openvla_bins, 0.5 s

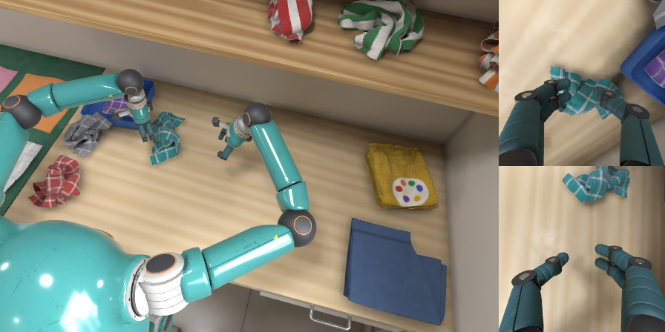R -84 -64 1100, -44 28 85, 20 -90 39, 39, tips 0 -29 146, 12 27 147, -12 27 147. L -353 -119 1182, -8 50 86, -41 -80 43, 32, tips 0 25 146, 12 -24 147, -12 -24 147. Base. Camera 1842, 6 -53 -84

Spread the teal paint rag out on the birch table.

128 128 128 128 128 128 79 128 128 128 128 128 128 128 128 128 145 159 128 120 123 112 65 128 128 128 128 128 128 128 128 128 128 128 128
